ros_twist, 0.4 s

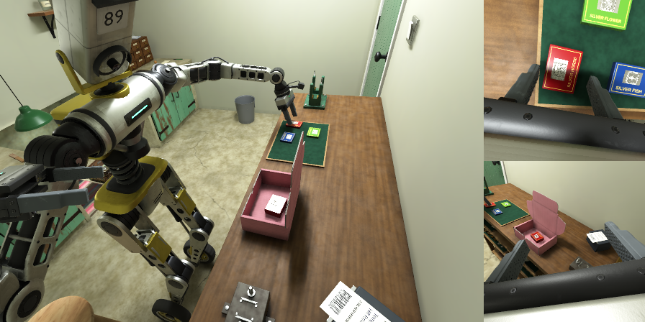R 257 -318 390, 80 55 -24, 60 -72 35, 110. L 485 521 50, 36 -6 -93, -17 -99 0, 69. Camera 595 -511 639, -27 73 -63, 96 28 -9

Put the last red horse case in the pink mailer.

right_twist: {linear: {x: 0.000, y: 0.000, z: 0.000}, angular: {x: 0.00, y: 0.00, z: 0.00}}
right_gripper: {position: 0.110}
left_twist: {linear: {x: 0.020, y: -0.004, z: -0.051}, angular: {x: 0.00, y: 0.00, z: 0.00}}
left_gripper: {position: 0.069}
